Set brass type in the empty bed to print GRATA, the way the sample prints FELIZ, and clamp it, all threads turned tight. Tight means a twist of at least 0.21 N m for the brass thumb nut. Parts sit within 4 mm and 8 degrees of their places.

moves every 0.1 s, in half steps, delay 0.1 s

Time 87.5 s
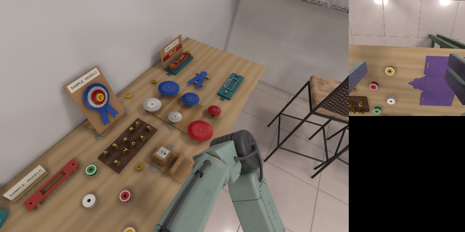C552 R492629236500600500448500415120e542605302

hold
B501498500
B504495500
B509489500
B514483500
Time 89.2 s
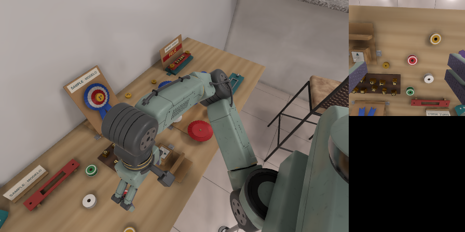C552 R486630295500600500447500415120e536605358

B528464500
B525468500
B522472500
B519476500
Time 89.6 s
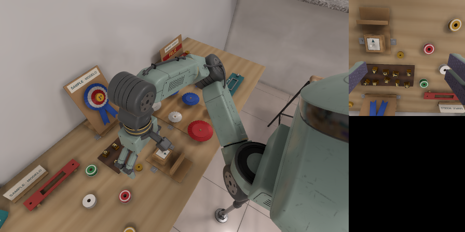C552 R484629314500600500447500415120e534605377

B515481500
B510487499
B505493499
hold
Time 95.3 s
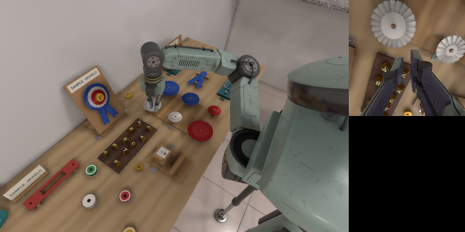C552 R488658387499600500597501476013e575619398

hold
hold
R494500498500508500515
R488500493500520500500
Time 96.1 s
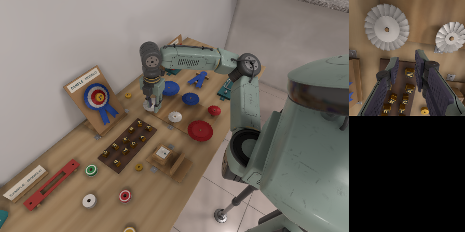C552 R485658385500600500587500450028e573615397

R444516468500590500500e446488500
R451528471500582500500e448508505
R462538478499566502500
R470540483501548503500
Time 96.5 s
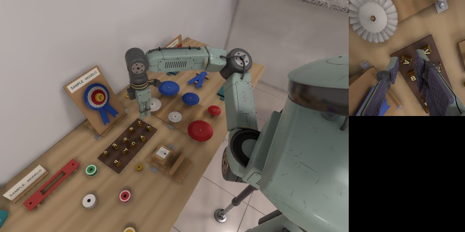C552 R474661379501600500543499410028e562611396

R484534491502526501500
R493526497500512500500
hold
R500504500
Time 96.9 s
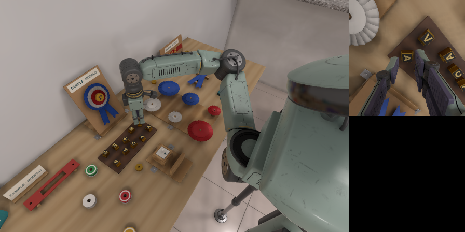C552 R470669377500600500520500402028e558613397

hold
hold
R500506500
R500512500
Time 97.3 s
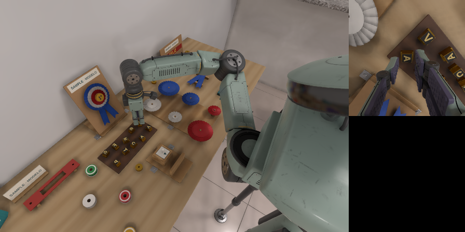C552 R470669377500600500520500402028e558613397

R500518500
R500522500
R500520500
R500516500e502500501
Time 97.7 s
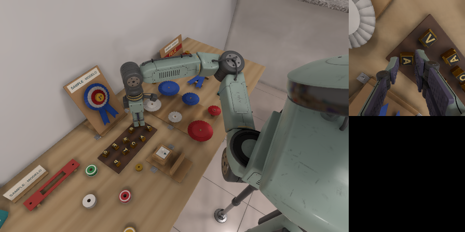C552 R470673377500600500520500402028e558615398

hold
hold
hold
R500500500500500500486
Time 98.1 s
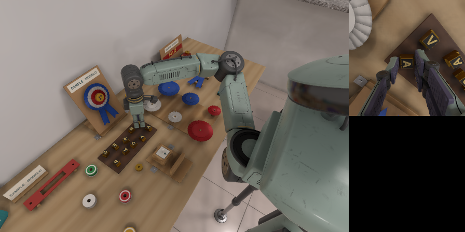C552 R470675377500600500520500402028e558615398

hold
hold
hold
hold
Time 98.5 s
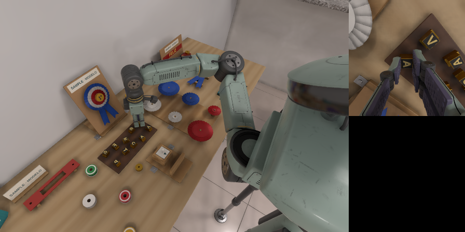C552 R470675377500600500520500402019e558615398

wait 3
R502482501
R504460502500502500500
R514438508500508500500
R530428517500518500500e527494498
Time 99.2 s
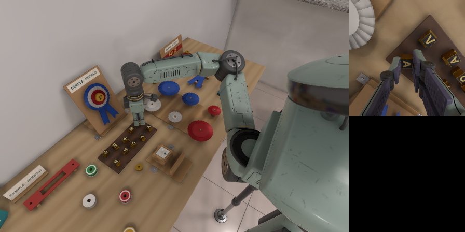C552 R470671377500600500519500402019e558614397

R553440530500530500500e550500499
R572460540500542500500e574494494
R594482551500554500500e599488484
R609494560501564498500e613492477
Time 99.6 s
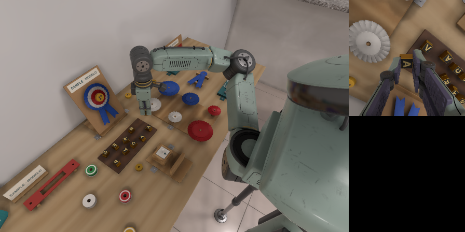C552 R480659382499600500499500400019e569612396

R620498566499572497500e621494468
R622500567498572499500e616496459
R625500569498574499500e614496449
R625500569501574498500e603496445
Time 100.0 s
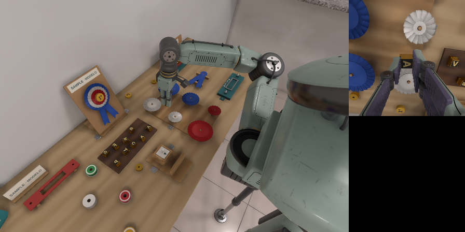C552 R504658395499600500452500412019e594611390

R623500570501574498500e591496442
R621500569501572498500e581496440
R624500568501572498500e570496440
R624500568501572498500e557496445
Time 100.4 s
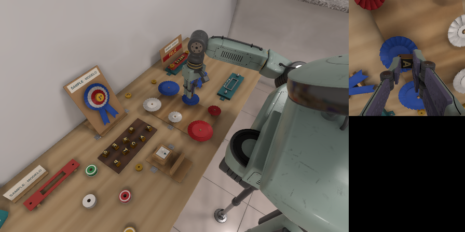C552 R530658410499600500414499449019e614611378

R621498569501572498500e550508456
R621500569500572500500e543526468
R620502566500570500500
R617506563501568498500
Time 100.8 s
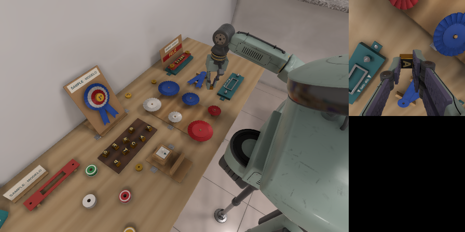C552 R556658424499600500400499500019e625613368

R604514558501562498500
R587528551501552498500e513508488
R564538539501538498500e509510493
R543542526501526498500
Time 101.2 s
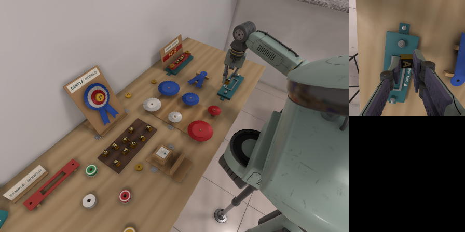C552 R579661436499600499410500544019e630616364

R523536514503516499500
R508526506
hold
hold
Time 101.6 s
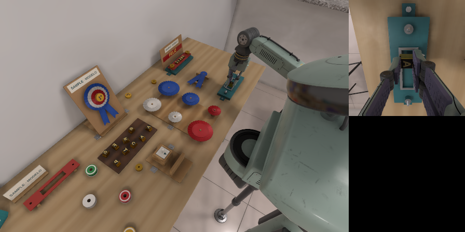C552 R585668440500600500417500556019e632619363

R498500499
hold
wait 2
R497500501
R497502501
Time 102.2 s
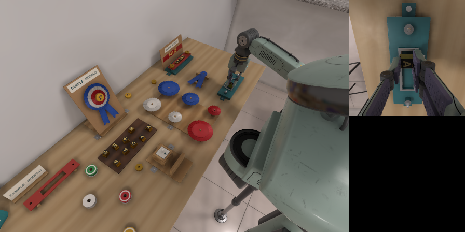C552 R585669440500600501417500556019e632619363

R497504501
R496504498
R496506498
R498508499
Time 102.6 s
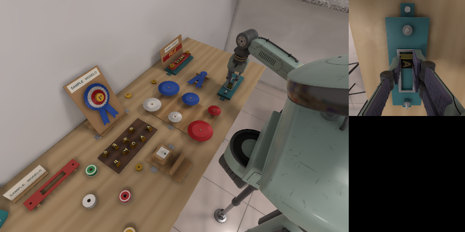C552 R584670440500600501417500556019e632619363

R500510500
R500508500
R500508500
R500506500
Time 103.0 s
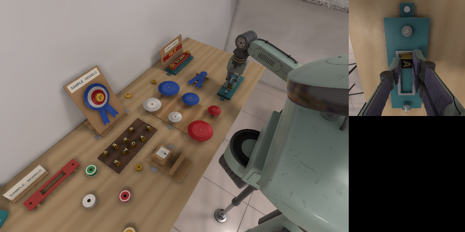C552 R584672440500600501417500556019e632620364

R498504499
R498502499
hold
hold
R501502498497500501510
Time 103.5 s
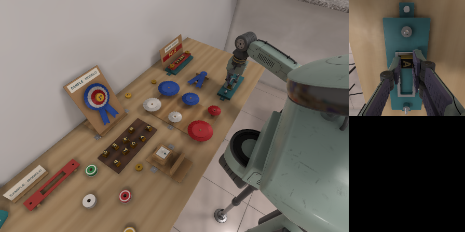C552 R584673440500600501417500556019e632621364

R501502498497500501508
R500502500500500500500
hold
R498490499
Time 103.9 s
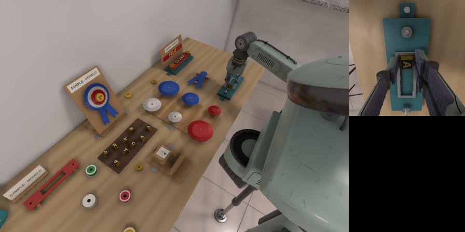C552 R584673440500600500417500556027e632621364

R495474496500498500500e494480500
R487458488500496500500
R472446478500492500500
R454452464500486500500
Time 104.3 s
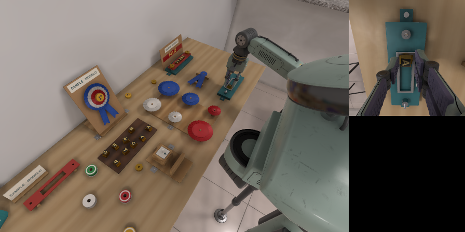C552 R582667438500600500416500554027e631618363

R438470451500480500500e494482498
R422488438500474500500e494484500
R407496425500470500500e491488505
R398500417498466499500e486490514
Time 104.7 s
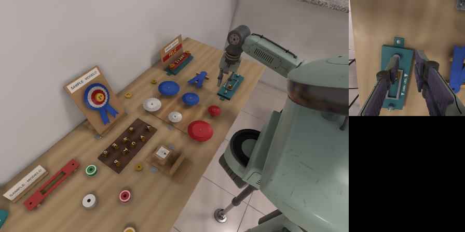C552 R568661427500600501408500540027e630614362

R396500416497466501500e478490521
R395500418497466501500e472488527
R395500418499466502500e464490535
R394500416499466502500e455488542
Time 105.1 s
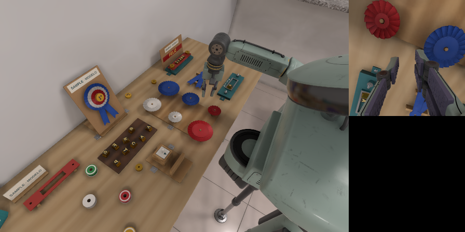C552 R546661409501600501401501516027e626611366

R394500416497466501500
R392500415497466501500e432512567
R393500417499466502500e422516570
R395500418499466502500e410500561
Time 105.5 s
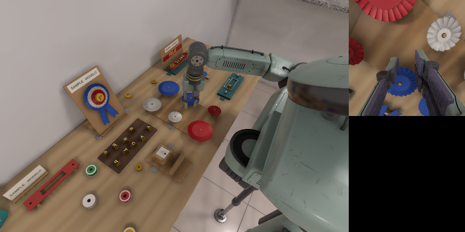C552 R524661392501600500400501492027e614610377

R392500415499466502500e395500561
R392502415497466501500e381514564
R394502416497466501500
R394500416499466502500
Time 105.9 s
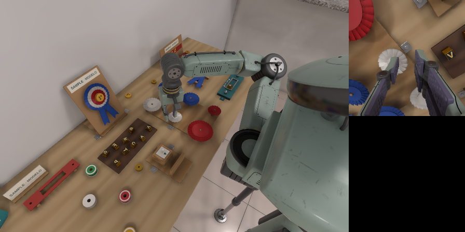C552 R502661374501600500406501467027e592611390

R392498415499464502500e359500527
R392500415499464502500e351518521
R397502419499468502500
R402504423499470502500
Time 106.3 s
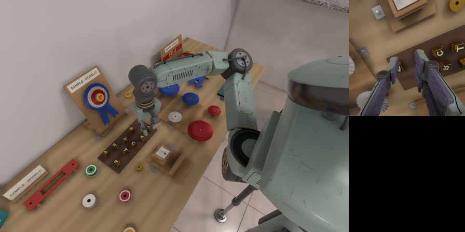C552 R480661356501600500417501444027e563611396

R417510434499474502500
R434522449499478502500
R451530462499484502500e441508487
R466532477499490502500
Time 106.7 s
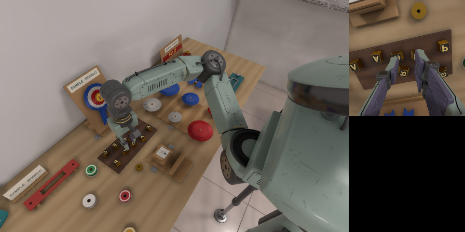C552 R463664343501600500428500430027e539613394

R485526489
R494516498499498502500
hold
R500502500
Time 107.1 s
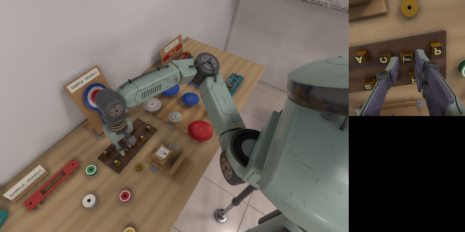C552 R460669341500600500431500428027e534615393

hold
hold
R500506500
R500512500
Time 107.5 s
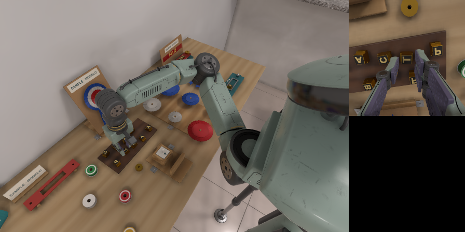C552 R460669341500600500431500428027e534615393

R500520500
R500522500
R500522500
R500516500
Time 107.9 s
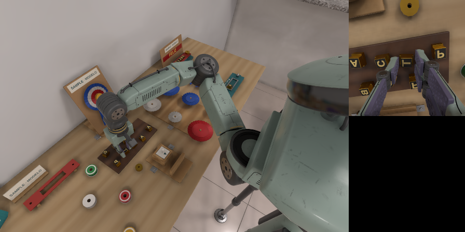C552 R460673341500600500431500428027e533617394

R500508500
hold
hold
R500500500500500500487
hold
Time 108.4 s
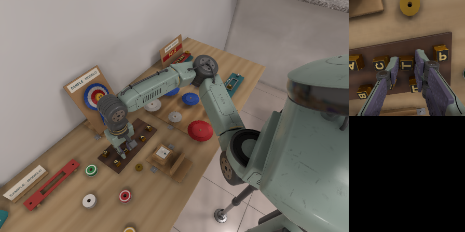C552 R460675341500600500431500428027e533618394

hold
hold
hold
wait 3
R500480500
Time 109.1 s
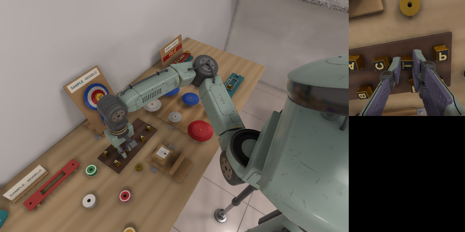C552 R460675341500600500431500428019e533618394

R503458503
R513436510500494500500e519470495
R526428521500488500500
R546440536501482498500
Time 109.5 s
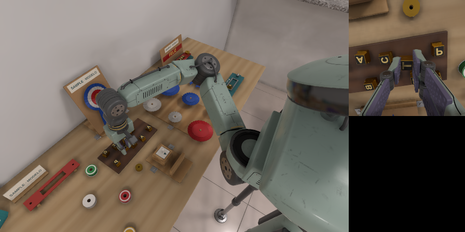C552 R461667342500600500432499427019e535614393

R565460553501476498500
R586482570500468500500e599526528
R599494581500462500500e621532526
R608500590501456498500e640520512
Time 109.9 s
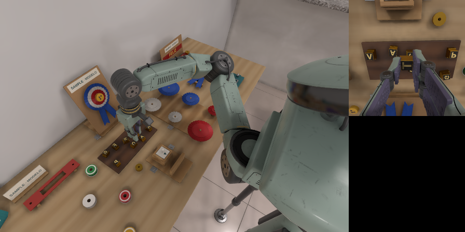C552 R474658352499600500445500416019e550615397

R612500591501454498500e650504492
R614500592501456498500e652498476
R616500593501456498500e650496462
R612502591501456498500e634496451
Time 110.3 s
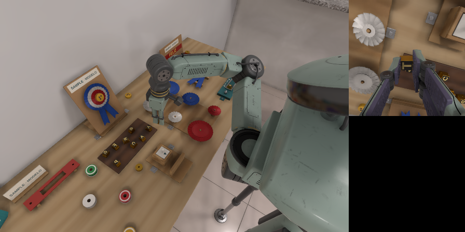C552 R497658371499600500474500403019e581618397

R610502590501456498500e624500445
R611500593501456498500e615496437
R612500591501456498500e597498436
R612500591501456498500e583494435
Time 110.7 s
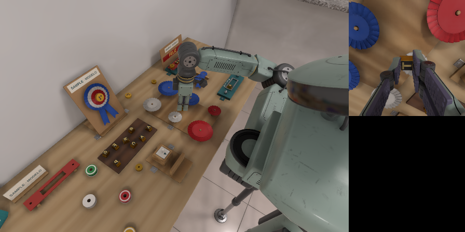C552 R520658390499600500506500400019e608618385

R612500591501456498500e570498440
R611500593501456498500e557496445
R609502592501456498500e544500455
R609500592503456499500e534494460
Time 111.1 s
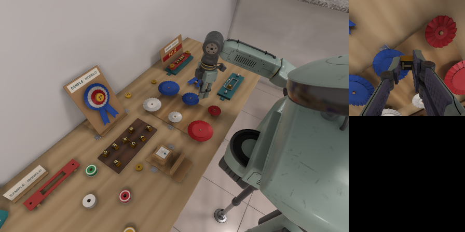C552 R544658409500600499537499407019e624618373

R611500593503456499500e527504470
R613502594503456499500e518508482
R608506590501458498500e509500489
R597516581501462498500e504500495
